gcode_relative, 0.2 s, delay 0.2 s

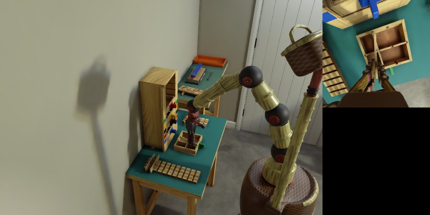R 571 40 76, -1 1 -100, 1 -100 -1, 5. Base. Camera -131 1192 1268, 53 -64 -56, -78 -62 -3

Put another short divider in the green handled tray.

G91 G1 X9.3 Y-23.1 Z-0.4 A-0.2 B0.5 C4.9 S0.0
